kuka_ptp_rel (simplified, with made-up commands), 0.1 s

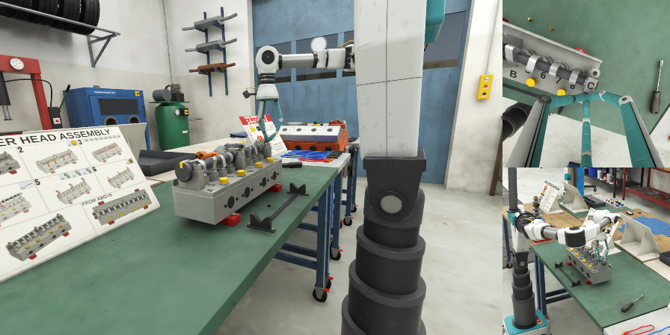R joints 117 71 -111 109 -83 89 -47, 452 -320 971, 1 0 -100, -11 -99 0, 0, tips 0 -5 198, 5 3 198, -4 3 198. Torso joints 327. Base. Camera -12 522 1083, 53 -82 -23, -84 -54 -4

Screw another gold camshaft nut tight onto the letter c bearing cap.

PTP_REL {A1 0.02, A2 -0.07, A3 0.00, A4 -0.03, A5 -0.03, A6 0.05, A7 12.37}
SET_thumb({thumb_x 0.0, thumb_y 1.5, thumb_z -0.5})
SET_index({index_x -1.5, index_y -1.0, index_z -0.5})
SET_middle({middle_x 1.5, middle_y -1.0, middle_z -0.5})
